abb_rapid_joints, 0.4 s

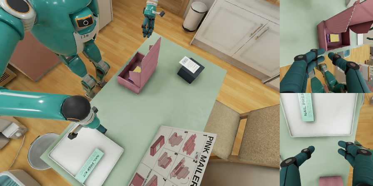R joints 72 80 -49 92 -90 92 28, 505 -393 117, 0 1 -100, -100 -1 0, 61, tips 0 -40 145, 12 38 147, -12 39 147. L joints 74 95 -57 131 -75 44 -43, 418 177 165, 24 -57 -78, -13 -82 56, 8, tips 0 13 146, 12 -12 146, -12 -12 146. Torso joints 443. Base. Camera 684 -423 717, -15 41 -90, 84 53 10
T_ROB_R: MoveAbsJ [72.1,80.0,-48.7,91.9,-89.9,91.6,28.1], vmax, fine, tool0;
T_ROB_R: g_MoveTo 61.2;
T_ROB_R: Set_thumb [0.0,-39.8,145.5];
T_ROB_R: Set_index [11.5,38.5,146.7];
T_ROB_R: Set_middle [-11.5,38.6,146.6];
T_ROB_L: MoveAbsJ [74.0,94.9,-57.5,130.8,-75.2,43.6,-42.6], vmax, fine, tool0;
T_ROB_L: g_MoveTo 7.7;
T_ROB_L: Set_thumb [0.0,13.0,145.8];
T_ROB_L: Set_index [11.5,-11.8,146.3];
T_ROB_L: Set_middle [-11.5,-11.8,146.5];
Set_torso [443.0];
Set_base [0.0,0.0,0.0];

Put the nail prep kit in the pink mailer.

T_ROB_R: MoveAbsJ [74.9,75.8,-50.2,68.6,-93.0,92.1,9.6], vmax, fine, tool0;
T_ROB_R: g_MoveTo 61.3;
T_ROB_R: Set_thumb [0.0,-39.2,145.5];
T_ROB_R: Set_index [11.5,38.7,146.8];
T_ROB_R: Set_middle [-11.5,38.8,146.6];
T_ROB_L: g_MoveTo 8.1;
T_ROB_L: Set_thumb [0.0,13.2,145.4];
T_ROB_L: Set_index [11.5,-12.3,146.3];
T_ROB_L: Set_middle [-11.5,-12.2,147.0];
Set_base [0.2,0.0,0.0];
